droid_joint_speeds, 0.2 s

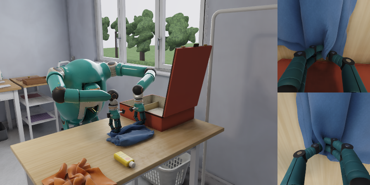R joints 93 42 -73 93 -102 85 -109, 508 -62 30, 4 0 -100, 100 1 4, 0, tips 0 -8 144, 12 7 146, -12 7 146. L joints 96 55 -81 99 -97 77 -113, 512 142 30, 5 1 -100, -100 0 -5, 1, tips 0 9 145, 12 -8 146, -12 -8 145. Torso joints 425. Base. Camera 1625 -822 624, -73 63 -25, 65 76 -1

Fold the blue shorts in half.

[0.01, 0.00, 0.00, 0.01, 0.01, 0.01, 0.00, 0.74, 0.000, -0.054, 0.011, 0.000, 0.047, 0.008, 0.000, 0.047, 0.004, 0.01, 0.00, 0.01, 0.01, 0.01, 0.01, 0.00, 0.75, 0.000, 0.051, 0.007, 0.000, -0.047, 0.006, 0.000, -0.046, 0.005, 0.000, 0.000, 0.000, 0.00]
